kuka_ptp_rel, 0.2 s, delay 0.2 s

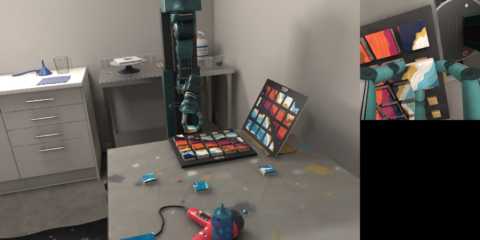R joints -2 -17 136 -27 -88 -142, 311 -41 81, 0 0 -100, -74 67 0, 58, tips 0 -38 152, 32 19 152, -32 18 152. Torso joints 661. Base. Camera 1732 -322 705, -92 15 -37, 18 98 -6

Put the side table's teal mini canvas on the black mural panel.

PTP_REL {A1 0.04, A2 -0.93, A3 -3.00, A4 -0.15, A5 3.52, A6 1.76}
GRIP(42.9)
